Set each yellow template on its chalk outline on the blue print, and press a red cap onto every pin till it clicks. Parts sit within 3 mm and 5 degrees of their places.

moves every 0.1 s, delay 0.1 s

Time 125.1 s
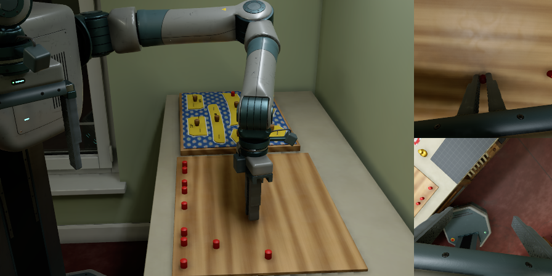C525 R432589409500600500420500439128e365547363 L525664493500600500523500403014e530563571

hold
L499498501
L499491501
L500483502
L500473507500498500500
L500467516500497500500e498480518
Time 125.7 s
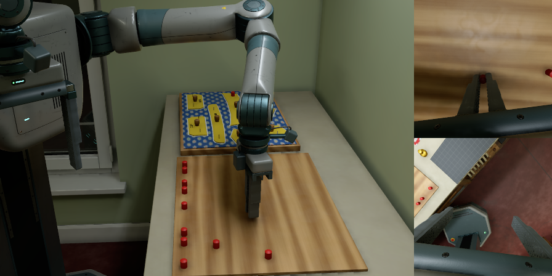C525 R432589408500600500420500440128e365547363 L525662493500600500522500402014e530562571

L500468534500493500500e496479535
L499473552500490500500e493482552
L499482569500487500500e489490568
L499488580500484500500e484497578
L499494586500483501500e478502583
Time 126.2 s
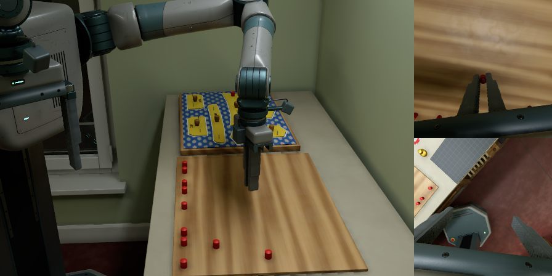C525 R432589408500600500420500439128e365546363 L526651509501600500533499406014e529555586

L499497588501482501500e472504586
L499499589501482500500e466508584
L499499589501482500500e459511584
L499499589501481500500e453514582
L499500589501481500500e447518579
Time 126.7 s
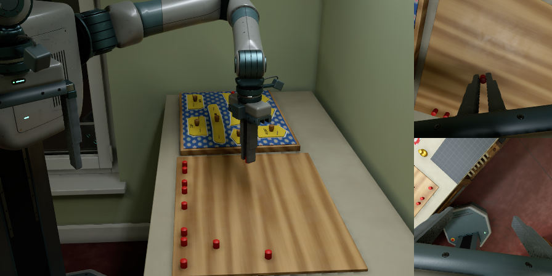C525 R433589409500600500420500440128e365546363 L527650543500600500555499416014e518556621

L498500588501481500500e441521576
L498500588501482500500e437524570
L498500588501482500500
L498499588501482500500
L499499589501482500500
